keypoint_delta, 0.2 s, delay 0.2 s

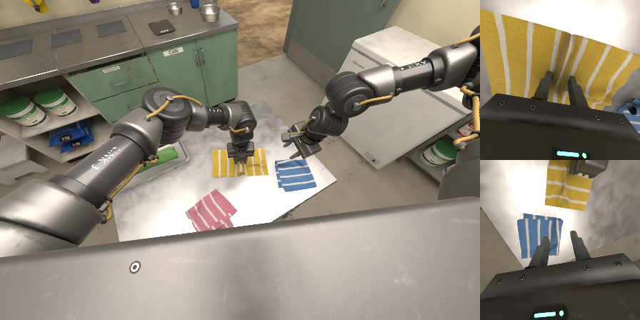R 193 535 349, -19 96 19, -42 -25 87, 40. L 6 684 388, 0 100 0, 100 0 8, 32. Base. Head -7 60. Camera 1538, 1 87 50, 100 -1 0

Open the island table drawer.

R500500501501501499501501499 L499503500493500500509501501 B500500500
